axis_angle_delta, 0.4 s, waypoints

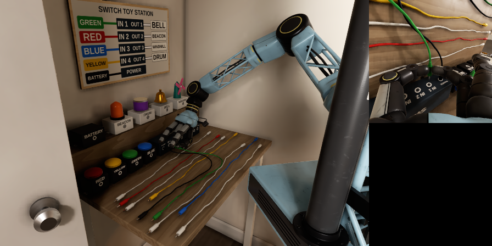R 626 355 37, -38 40 -83, -58 60 55, 3, tips 0 -15 159, 30 104 172, 0 11 161, -30 104 171. Base. Camera -346 504 528, 92 -17 -35, -18 -98 0

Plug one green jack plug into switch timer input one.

position: 0.1 0.2 -0.3; rotation: 0.26 -0.71 -0.66 0.4; gripper: 0.0; thumb: 0.0 1.9 -1.3; index: 0.0 -0.1 0.1; middle: 0.0 -2.9 -2.2; ring: 0.0 -0.2 0.1
base: 0.0 0.0 0.0
